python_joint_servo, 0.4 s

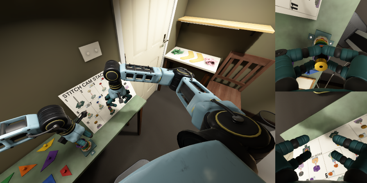R joints 71 37 -70 107 78 -102 -16, 444 -117 174, 0 0 -100, 14 99 0, 40, tips 19 -28 112, 19 28 112, -19 28 112, -19 -28 112. L joints 99 42 -113 120 -92 72 -64, 384 122 112, 0 0 -100, -78 -62 0, 0, tips 19 8 105, 19 -7 104, -19 -18 108, -19 18 109. Torso joints 733. Base. Camera 122 -41 612, 58 -35 -74, -52 -85 0
right.servo_j([1.248, 0.646, -1.220, 1.874, 1.364, -1.784, -0.274])
right.gripper.move(0.040)
right.move_thumb(0.019, -0.028, 0.112)
right.move_index(0.019, 0.028, 0.112)
right.move_middle(-0.019, 0.028, 0.112)
right.move_ring(-0.019, -0.028, 0.112)
left.servo_j([1.736, 0.727, -1.967, 2.103, -1.613, 1.263, -1.111])
left.gripper.move(0.000)
left.move_thumb(0.019, 0.008, 0.105)
left.move_index(0.019, -0.007, 0.104)
left.move_middle(-0.019, -0.018, 0.108)
left.move_ring(-0.019, 0.018, 0.109)
torso.move(0.733)
base.move(0.000, 0.000, 0.000)

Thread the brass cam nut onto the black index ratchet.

right.servo_j([1.248, 0.646, -1.219, 1.875, 1.365, -1.785, -0.273])
left.servo_j([1.754, 0.734, -1.985, 2.171, -1.626, 1.252, -2.092])
left.gripper.move(0.006)
left.move_thumb(0.019, 0.012, 0.108)
left.move_index(0.019, -0.012, 0.108)
left.move_middle(-0.019, -0.016, 0.107)
left.move_ring(-0.019, 0.016, 0.107)
